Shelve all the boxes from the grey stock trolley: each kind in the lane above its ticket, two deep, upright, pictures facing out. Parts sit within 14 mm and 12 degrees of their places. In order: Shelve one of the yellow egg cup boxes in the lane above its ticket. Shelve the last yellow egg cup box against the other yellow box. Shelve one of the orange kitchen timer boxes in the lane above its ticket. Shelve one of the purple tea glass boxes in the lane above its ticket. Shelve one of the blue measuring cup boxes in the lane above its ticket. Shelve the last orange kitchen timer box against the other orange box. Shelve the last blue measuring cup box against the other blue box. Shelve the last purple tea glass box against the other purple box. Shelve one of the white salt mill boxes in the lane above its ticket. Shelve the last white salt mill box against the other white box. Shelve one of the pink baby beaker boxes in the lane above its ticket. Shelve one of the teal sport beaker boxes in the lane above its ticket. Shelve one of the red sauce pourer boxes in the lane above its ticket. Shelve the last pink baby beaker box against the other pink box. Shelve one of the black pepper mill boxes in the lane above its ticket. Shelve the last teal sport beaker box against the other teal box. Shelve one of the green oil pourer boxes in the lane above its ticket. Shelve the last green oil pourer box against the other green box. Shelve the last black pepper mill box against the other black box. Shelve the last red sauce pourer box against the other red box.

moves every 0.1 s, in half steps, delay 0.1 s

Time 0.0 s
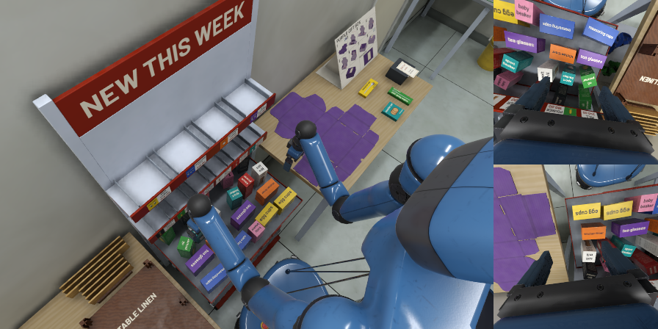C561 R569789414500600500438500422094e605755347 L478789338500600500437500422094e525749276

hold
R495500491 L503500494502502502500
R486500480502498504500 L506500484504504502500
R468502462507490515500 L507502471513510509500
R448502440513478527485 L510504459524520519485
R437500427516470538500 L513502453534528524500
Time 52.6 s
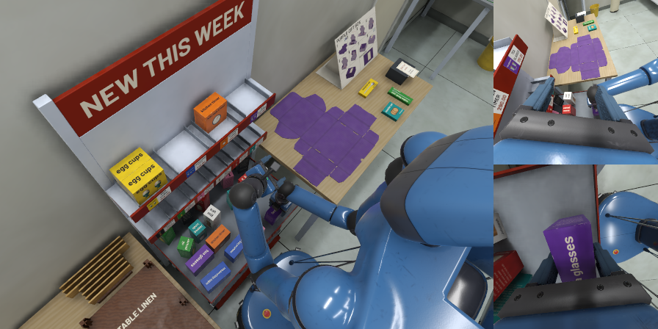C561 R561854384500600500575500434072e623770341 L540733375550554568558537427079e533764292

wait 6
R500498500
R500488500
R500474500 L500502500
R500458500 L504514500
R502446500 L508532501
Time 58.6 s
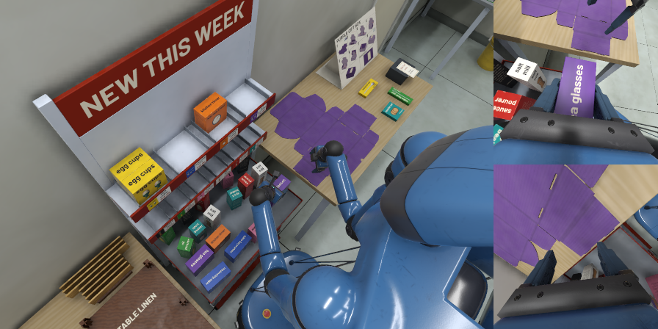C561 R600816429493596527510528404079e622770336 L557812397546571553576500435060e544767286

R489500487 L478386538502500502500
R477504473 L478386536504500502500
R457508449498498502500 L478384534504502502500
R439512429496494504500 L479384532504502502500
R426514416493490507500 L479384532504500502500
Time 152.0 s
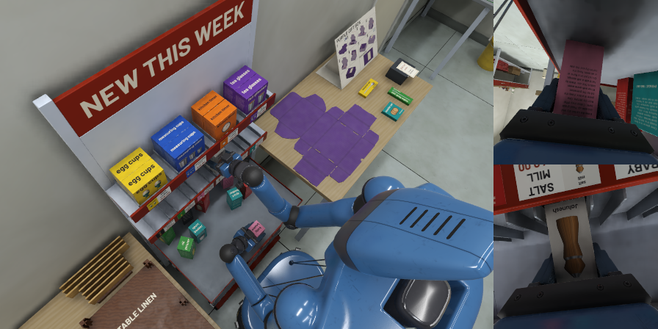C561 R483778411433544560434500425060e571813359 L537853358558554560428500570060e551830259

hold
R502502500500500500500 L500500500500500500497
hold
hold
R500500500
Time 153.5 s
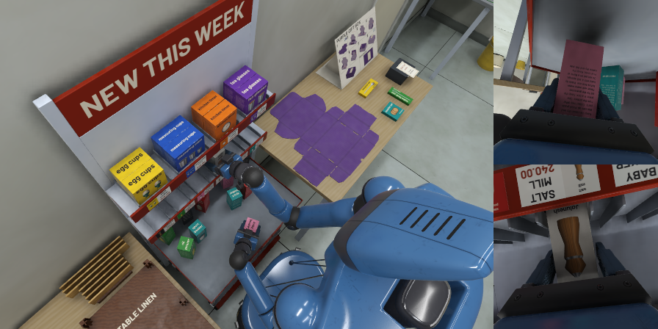C561 R484778410433544560434500425074e572814359 L528847361522555580404500527060e558828248

R540474466 L453502507502436500500
R547466457500500502500 L457502506502438502500
R549464453502496504500 L461502504500442502500
R542482462504486500500 L462502502500442500500
R536508478505476494505 L460502502500440500500
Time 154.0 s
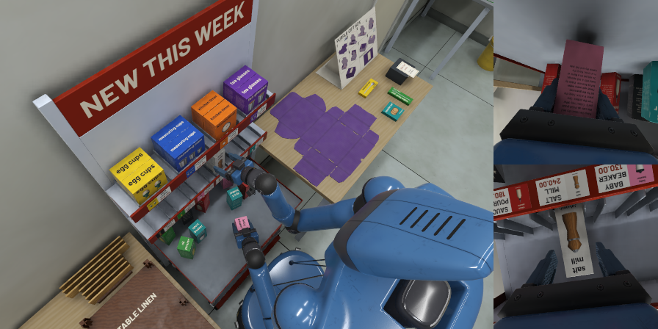C561 R495770400431542559435499424074e573815355 L515848363473555579405500468060e555827242

R549540497503472488500 L458502502500436500500
R565568511502470482500 L458502500500434500500
R575584518500470478500 L460500498500432500500
R579588518500470476500 L460498496500432500500
R583588515496468478500 L460498494500432500500
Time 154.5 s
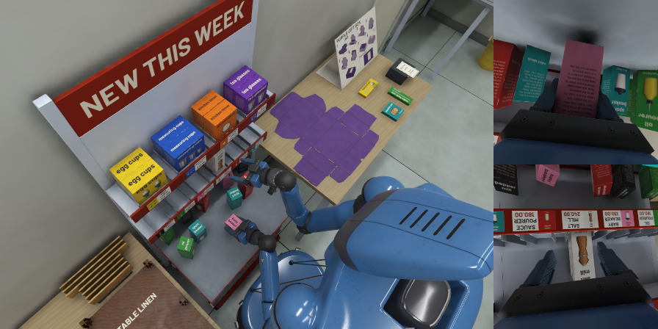C561 R510783399424551541457508410079e590823358 L504848363433555550440500420060e549830255

R585586511494468481500 L462498494498432500500
R588580509491468487500 L464498494498436500500
R592572507489470493500 L466498497500444500500
R587558515488480497500 L470498499500464500500
R576544524488492501500 L478498500500482500500
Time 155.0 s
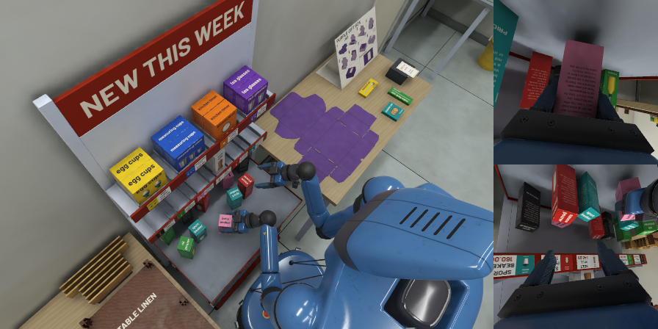C561 R535806402424563514488507401079e613829353 L493848362416554503497500400060e547828282

R552530525490500501500 L488498499500492498500
R530518519494506497500 L496498500
R513508511
hold
hold
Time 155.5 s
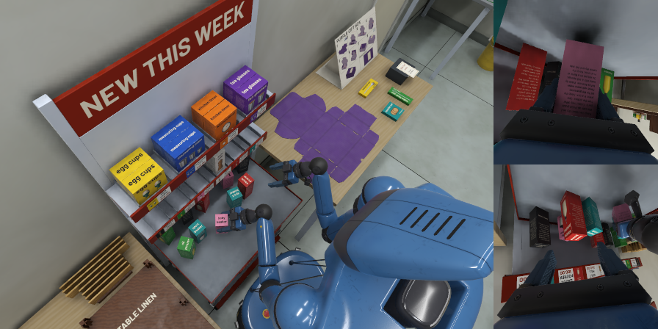C561 R548814408424564508489500401079e618830349 L490847362416555495506500400060e546827286

hold
L500510500
L500520500
L500522500
L500520500
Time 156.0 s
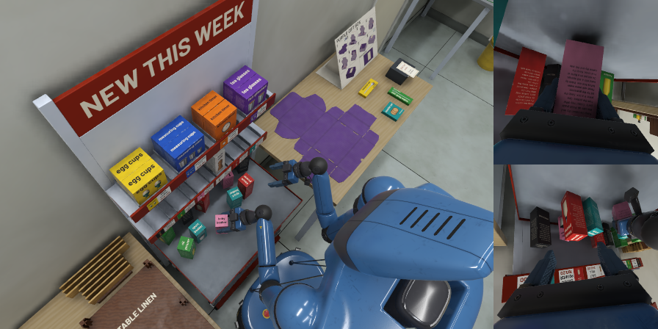C561 R547814408424564509489500401079e617830349 L490850362416555495506500400060e546827286

L502514500
L502510498500500500513
hold
L500502500
hold
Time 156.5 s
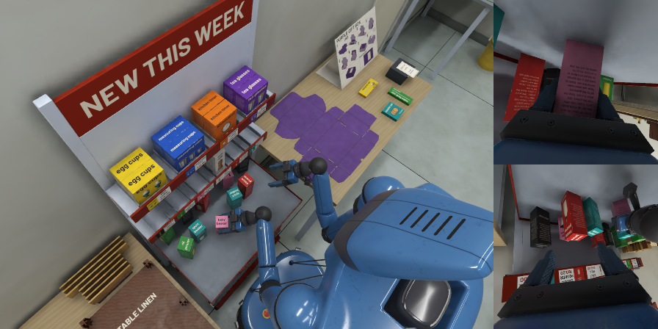C561 R547814408424564509489500401079e617830349 L490853362416555495506500400068e547827285

hold
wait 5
L502498500
L510492501
L522484500
L538474502
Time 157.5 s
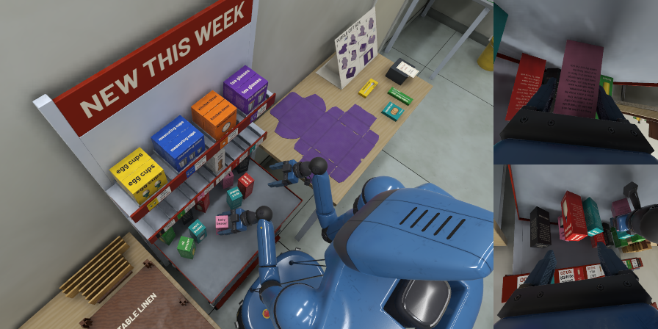C561 R547814408424564509489500401079e617830349 L492853362416555495506500400073e547827286

L552466503
L560462504
L558462502498502502500
L533470495500514502500
L505482488502528502506
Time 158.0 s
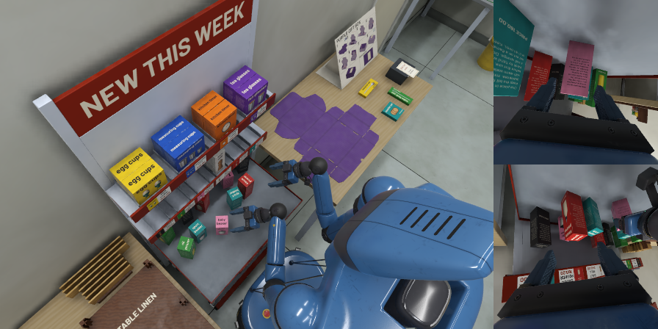C561 R548814408424564509489500401079e617830349 L506843363416554497503500400073e550826287

L486490482502546502500
L478494478504560502500
L478498476506566505500
L482498476503566506500
L486500476504566504500
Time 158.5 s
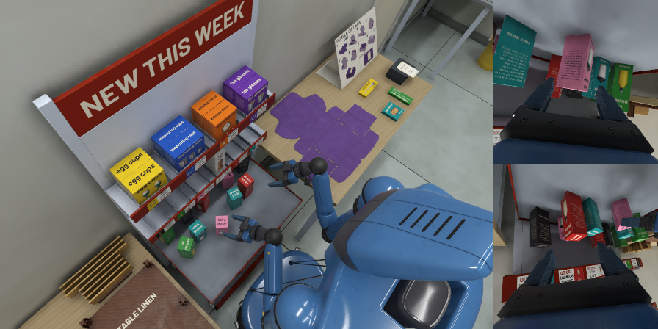C561 R547814408424564509489500401079e617830349 L502841357425552540454502411079e549830260

L490502479504564504500
L494502481506556505500
L495500485504546504500
L497500490504540504500
L497502492502536502500
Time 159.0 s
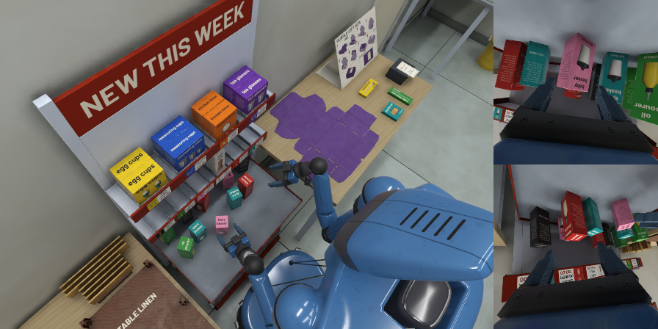C561 R547814408424564509489500401079e617830349 L500842352454548575415502447079e559826237

L495502491502536502500
L495502491502538502500
L493502491504542502500
L491500491504544502500
L489500491502534502500
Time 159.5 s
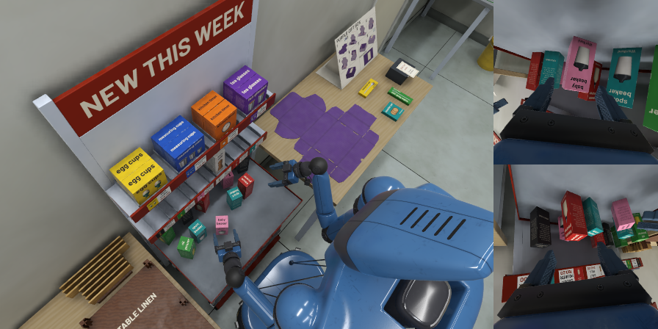C561 R548814408424564509489500401079e617830349 L498843349483545588402501480079e568826244

L487500493502520502500
L492498497502510502500
L498498500
hold
hold
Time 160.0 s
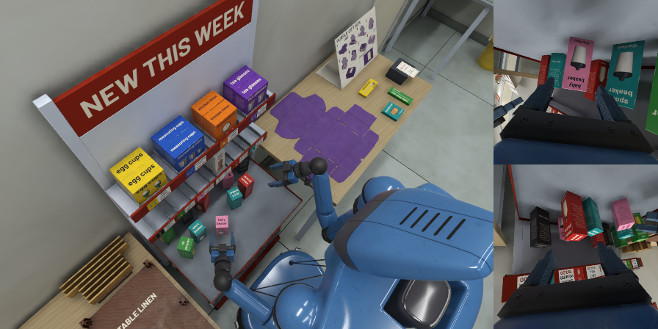C561 R547814408424564509489500401079e617830349 L496842348495544590400499494079e565828252

L499506512
L499514528
L497524544
L496528556
L496524554
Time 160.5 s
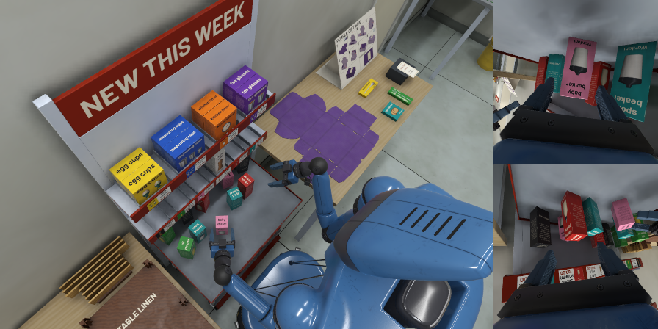C561 R547814408424564509489500401079e617830349 L495846355495544590400500494079e561828253

L497520544
L499516532
L500512524
L500508516
L499504510500500500478
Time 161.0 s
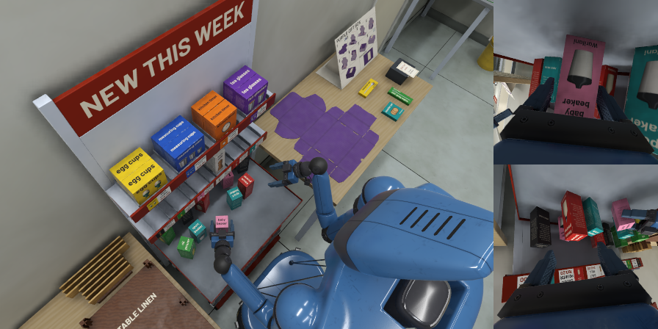C561 R547814408424564509489500401079e617830349 L495851366495544590400500494079e555829256

L499502506
hold
hold
L500500500
hold
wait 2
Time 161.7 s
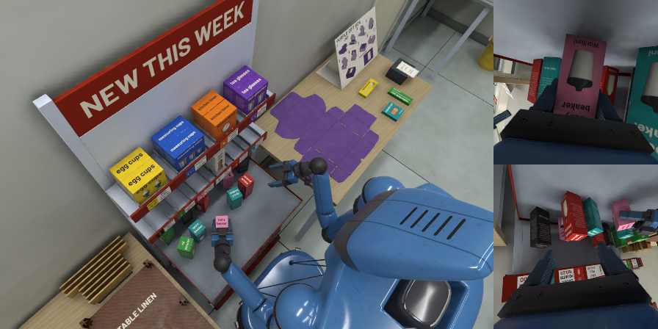C561 R547814408424564509489500401079e617830349 L494852367495544590400500494060e554830257

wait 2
L500498500
L500484500
L500466500500498500500
L498442502500492500500
L493422505500486500500
L487400509500476500500
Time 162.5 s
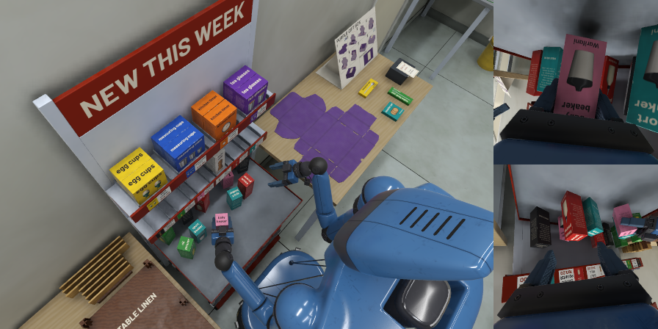C561 R547814408424564509489500401079e617830349 L494842367491544589400500490060e554830257

L483388512500466500500
L480382514500462500500
L480382514500460500500
L478382514502456500500
L478382514502456500500
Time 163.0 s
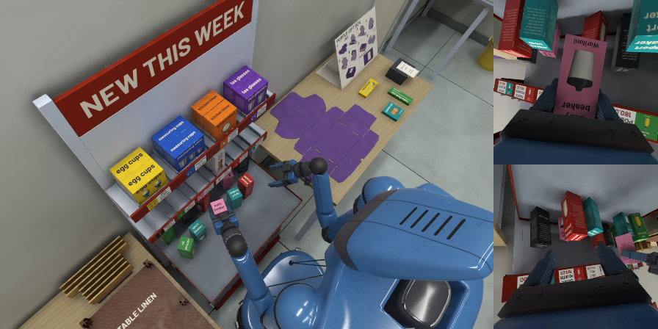C561 R547814408424564509489500401079e617830349 L489811371462544581409499458060e547830264

L481382512500458500500
L481384510500460500500
L485392509500466500500
L487406507500474500500
L491432505500486500500
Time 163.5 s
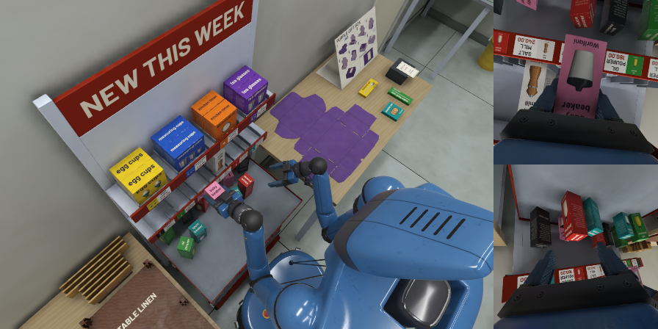C561 R547814408424564509489500401079e617830349 L484780374435544562431500428060e537823294

L496458504
L498482502
hold
L500498500
hold
L498498502
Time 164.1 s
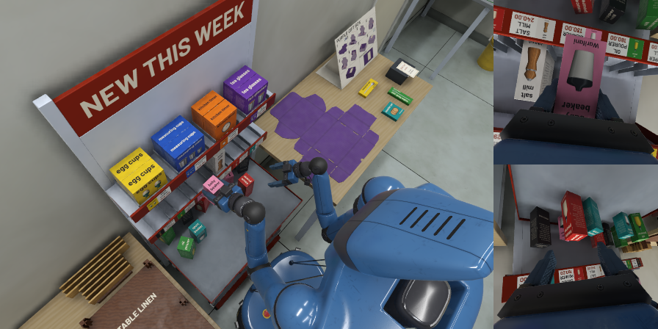C561 R547814408424564509489500401079e617830349 L483772374433544560433500425060e534818305

L489500509
L476500522
L458500536
L445500549
L440500552
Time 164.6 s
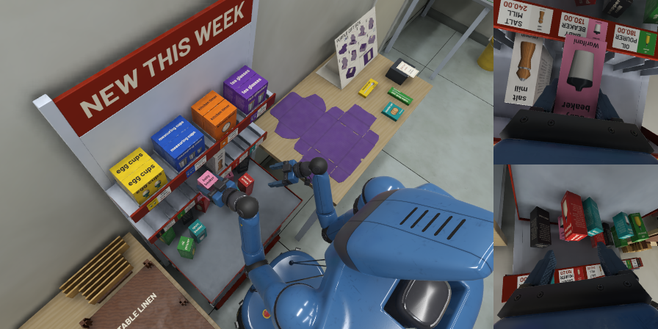C561 R547814408424564509489500401079e617830349 L476772381433544560433500425060e531816307

L440500552
L445502551
L449504547
L456508540
L462510532
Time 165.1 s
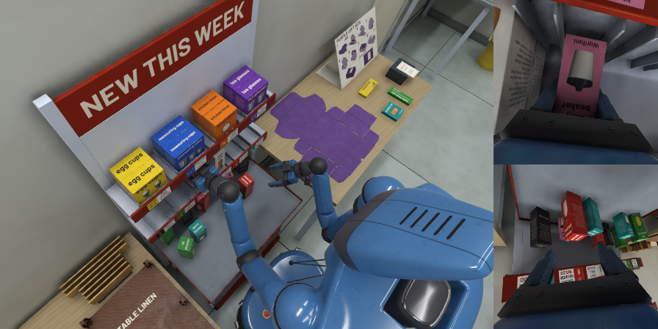C561 R547814408424564509489500401079e617830349 L460774395433544560434500425060e523810314

L473510525
L480512518
L489514509
L496514504
L500512500
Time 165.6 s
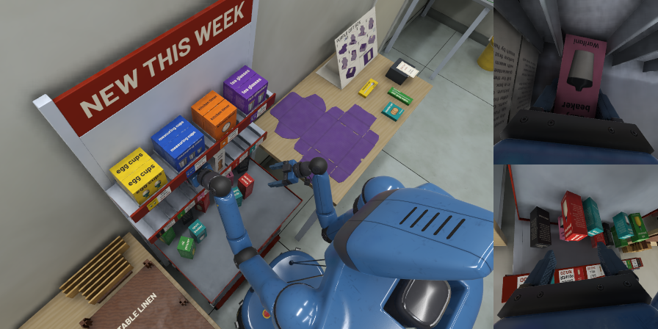C561 R547814408424564509489500401079e617830349 L454778400433544560433500425060e520808315

L500508498500500500514
L500504498
L500502500
hold
hold
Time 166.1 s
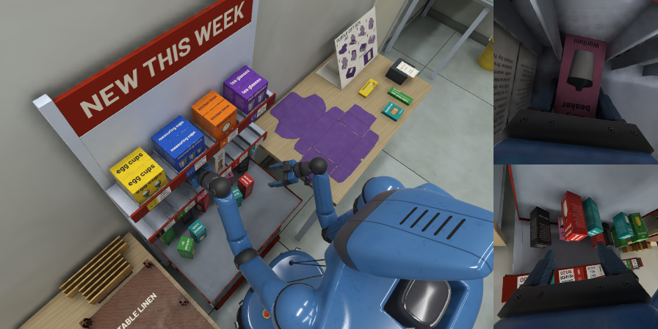C561 R547814408424564509489500401079e617830349 L454779400433544560433500425072e521808314

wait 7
L502498498
L509494491
L518488484
L529480475
L540474466
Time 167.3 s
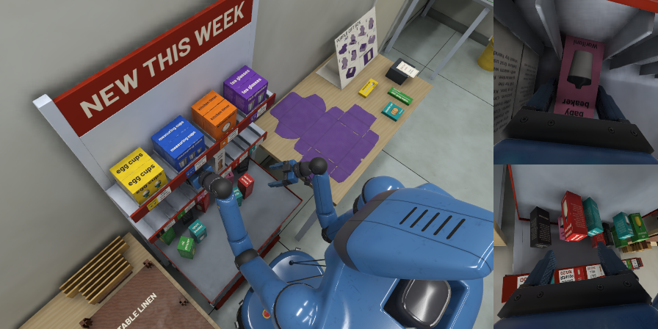C561 R547814408424564509489500401079e617830349 L456778398433544560433500425074e522809314

L546470461
L551474457
L550498461
L551528469
L559558474500502500500
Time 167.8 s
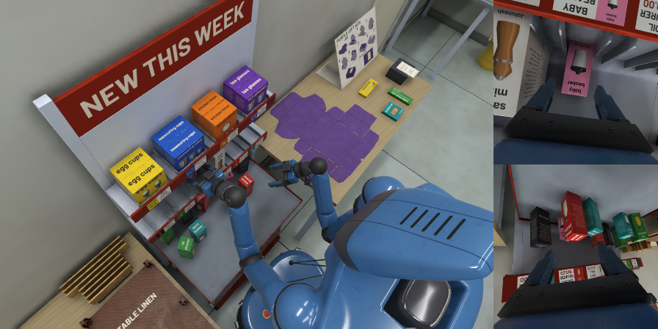C561 R547814408424564509489500401079e617830349 L469773388433544560433500425074e527813311

L567578475500506500492
L571590479500512500500
L570594487500516500500
L567594497500520500500
L566596503500524500500
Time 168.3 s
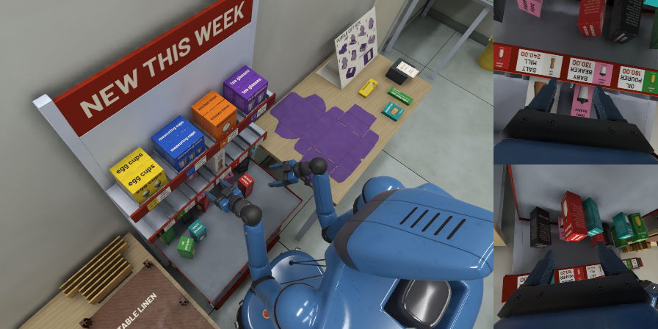C561 R547814408424564509489500401079e617830349 L487794382438544565427500431066e540825290

L566600507500524500500
L563602509500522500500
L560600506500518498500
L556600502500516498500
L550592499500512500500
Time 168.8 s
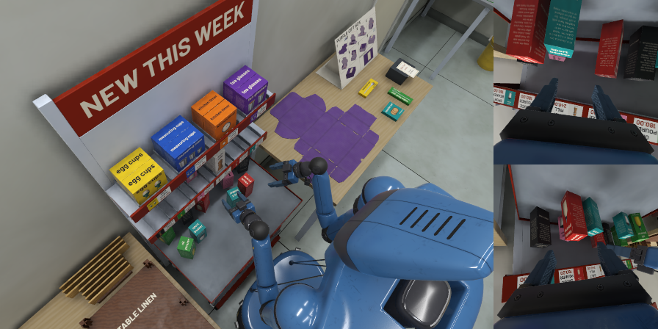C561 R547814408424564509489500401079e617830349 L505822383452544576415500447066e548830268

L544580499500508500500
L532558499
L518536498
L508516499
hold
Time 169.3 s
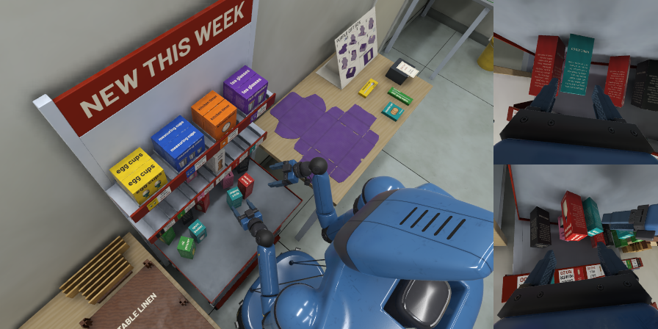C561 R547814408424564509489500401079e617830349 L515841383457544579412500453066e549830258

L500500500
hold
L498500502
L495506512
L490512523
L480520540
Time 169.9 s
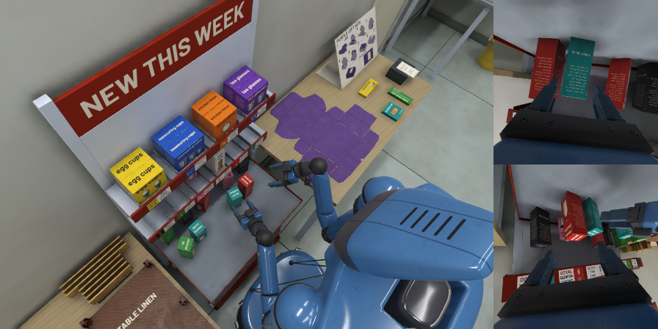C561 R547814408424564509489500401079e617830349 L515843385458544579412500453066e549830259

L473528549
L475526548
L480520538
L485514529
L488512523
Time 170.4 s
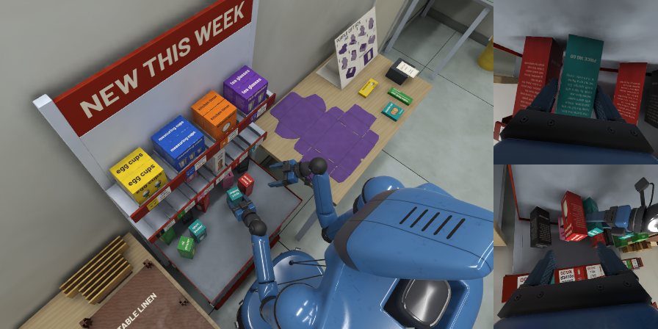C561 R547814408424564509489500401079e617830349 L508849397458544579412500453066e547829271

L490510515
L495504510500500500492
L498502504
L500500502
hold
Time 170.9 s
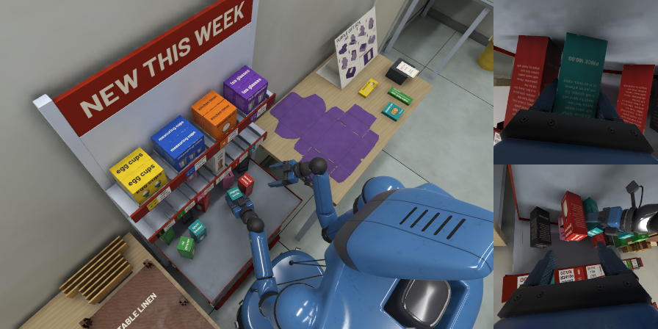C561 R547814408424564509489500401079e617830349 L506851400458544579412500453061e546829275

hold
L500500500500500500497
L500500500500500500497
hold
L500498500
L500484500
L500470498500502500500
L505466490500512500500
L512472479500524500500
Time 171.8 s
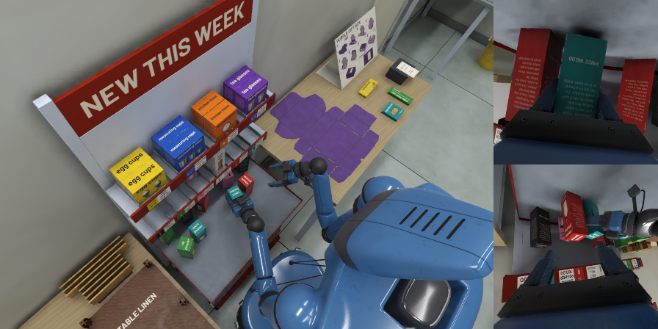C561 R547814408424564509489500401079e617830349 L507847400459544580411500454060e546829275

L517484468500534500500
L522494460500542500500
L525500456500546500500
L527502453502548500500
L532504445502556500500
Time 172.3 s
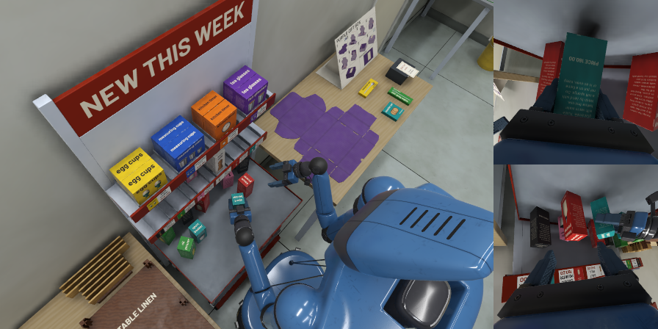C561 R547814408424564509489500401079e617830349 L512845389491545589401500489060e548830265

L534506439500562500500
L535502435500566500500
L535500433500566500500
L533500433502562500500
L531500435500556500500
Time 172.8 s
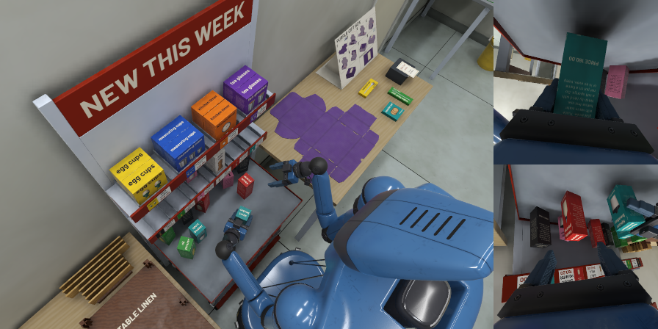C561 R547814408424564509489500401079e617830349 L521845372542544580411500546060e548830263

L521498448498538500500
L514498463498520500500
L508500481
hold
hold
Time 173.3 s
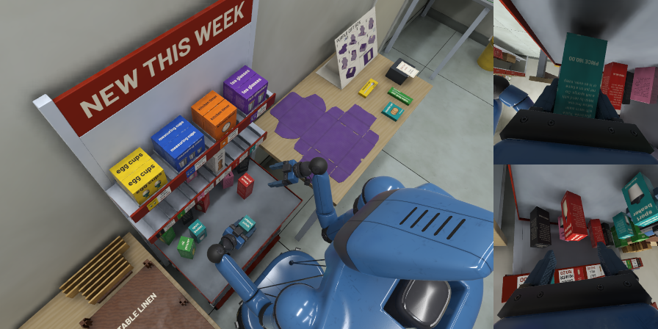C561 R547814408424564509489500401079e617830349 L526845361560544567425500566060e546830265

hold
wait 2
R495508487500496502500 L500508500
R487522473500490504500 L500520500
R477538449497472506500 L502522498
R469548430495452512500 L500520498
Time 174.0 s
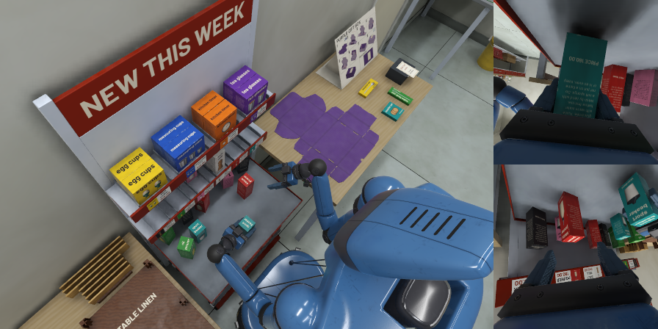C561 R546816405423563506492500400079e619830346 L526848362560544567425500566060e546830265

R468552424494442516500 L500514500
R472552425494438516500 L500508502500500500513
R474550425494436516500 L500506500
R474548425494438516500
R473550427495442514500
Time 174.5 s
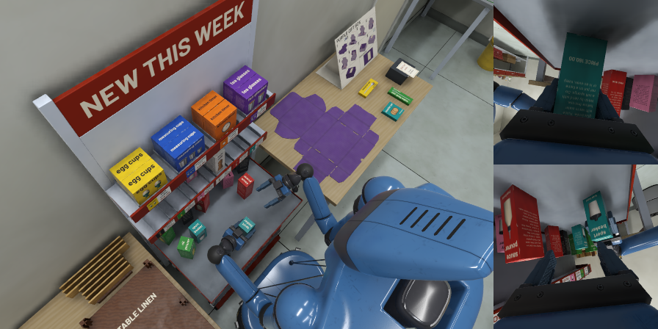C561 R538830385424552461545497411079e620830344 L526851362560544567425500566060e546830265

R477546433495450512500
R483536450497470508500
R489522471500488504500
R495510487500496500500
L500498498
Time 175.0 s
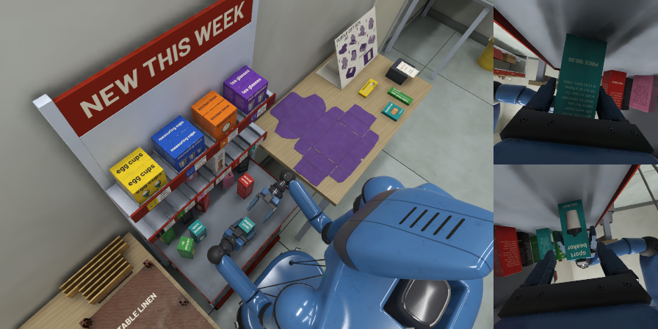C561 R532841369440544433574500433079e617830347 L526851361560544567425500566073e546830265

R500500500 L493494493
L484488484
L475480471
L466474460
L455468451
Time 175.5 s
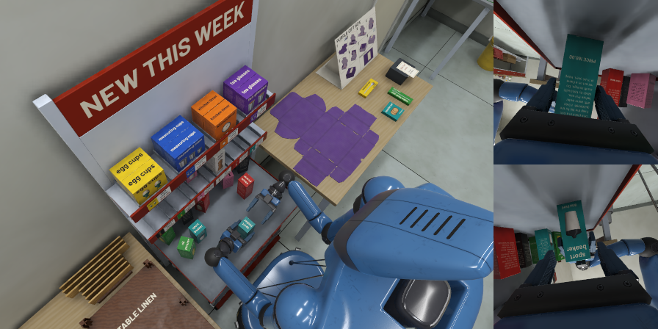C561 R532842369440544433575500434079e617830347 L522849358560544567425500566073e546830265

L445462446498494502506
L430460457491474505500
L419462470485456509500
L418464477485452509500
L426468480487454507500
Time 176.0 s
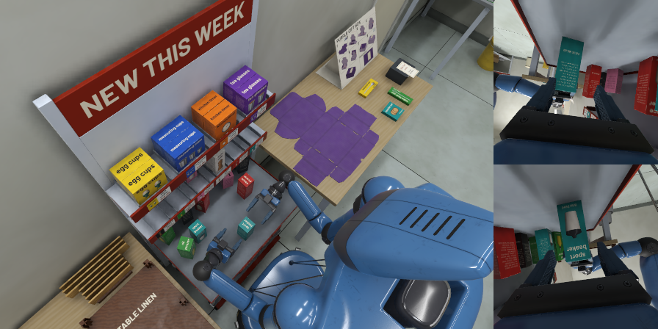C561 R532842369440544433575500434079e617830347 L505839346545550574414501551073e546830264

L445476484491468505500
L465486490494484503500
L482492496
hold
hold
